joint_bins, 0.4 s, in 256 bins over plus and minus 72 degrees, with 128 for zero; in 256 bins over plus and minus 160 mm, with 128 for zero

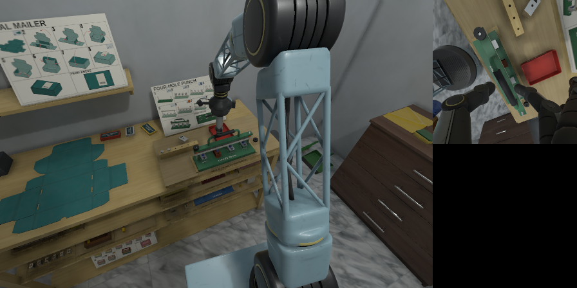R joints 2 26 1 103 0 51 19, 708 -18 1020, 1 0 -100, 94 -34 1, 38, tips 0 -32 176, 30 124 157, 0 30 178, -30 124 157. Torso joints 482. Camera 19 183 1635, 68 -18 -71, -25 -97 0

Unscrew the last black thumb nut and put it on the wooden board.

111 125 125 132 130 127 164 64 128 128 128 128 128 128 128 128 128 128 128 128 128
